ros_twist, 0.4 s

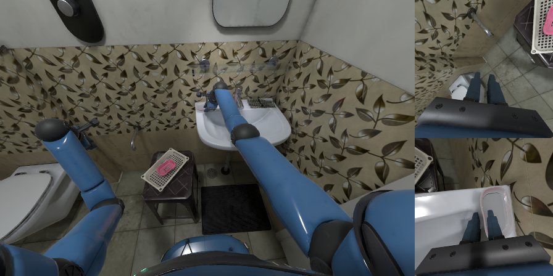R 849 -79 850, 46 28 -84, 88 0 48, 19. L 568 484 894, 47 22 -85, -69 -51 -51, 19. Head -6 48. Camera 109 -8 1389, 67 -7 -74, -11 -99 0

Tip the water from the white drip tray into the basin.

right_twist: {linear: {x: 0.000, y: 0.000, z: 0.000}, angular: {x: 0.00, y: 0.00, z: 0.00}}
right_gripper: {position: 0.000}
left_twist: {linear: {x: 0.000, y: 0.000, z: 0.000}, angular: {x: 0.00, y: 0.00, z: 0.00}}
left_gripper: {position: 0.019}
head: {pan: 0.00, tilt: 0.00}
